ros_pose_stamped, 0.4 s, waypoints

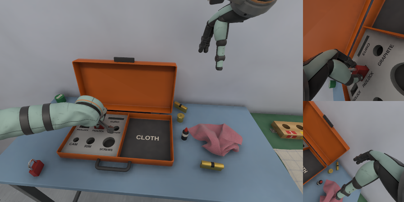R 477 -165 362, 0 0 -100, 100 0 0, 81, tips 13 -10 103, 18 89 104, 3 90 105. L 571 180 44, 8 33 -94, -98 19 -2, 11, tips 14 -24 104, 18 -48 105, 4 -48 106. Base. Camera 165 -6 493, 77 -6 -64, -6 -100 1
right_pose: {position: {x: 0.4767, y: -0.1652, z: 0.3622}, orientation: {x: -0.707, y: -0.707, z: 0.001, w: 0.001}}
right_gripper: {position: 0.0806}
right_thumb: {thumb_x: 0.0126, thumb_y: -0.0103, thumb_z: 0.1033}
right_index: {index_x: 0.0178, index_y: 0.0890, index_z: 0.1043}
right_middle: {middle_x: 0.0034, middle_y: 0.0896, middle_z: 0.1053}
left_pose: {position: {x: 0.5707, y: 0.1801, z: 0.0443}, orientation: {x: -0.628, y: 0.760, z: 0.101, w: 0.137}}
left_gripper: {position: 0.0115}
left_thumb: {thumb_x: 0.0137, thumb_y: -0.0239, thumb_z: 0.1045}
left_index: {index_x: 0.0181, index_y: -0.0478, index_z: 0.1054}
left_middle: {middle_x: 0.0040, middle_y: -0.0482, middle_z: 0.1055}
base: {forward: 0.0000, left: 0.0000, turn_left: 0.000}

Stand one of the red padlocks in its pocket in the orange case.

right_pose: {position: {x: 0.4768, y: -0.1656, z: 0.3621}, orientation: {x: -0.707, y: -0.707, z: 0.001, w: 0.001}}
left_pose: {position: {x: 0.5702, y: 0.1793, z: 0.0358}, orientation: {x: -0.627, y: 0.760, z: 0.101, w: 0.137}}
left_gripper: {position: 0.0000}
left_thumb: {thumb_x: 0.0155, thumb_y: -0.0360, thumb_z: 0.1013}
left_index: {index_x: 0.0170, index_y: -0.0401, index_z: 0.1022}
left_middle: {middle_x: 0.0041, middle_y: -0.0449, middle_z: 0.1041}
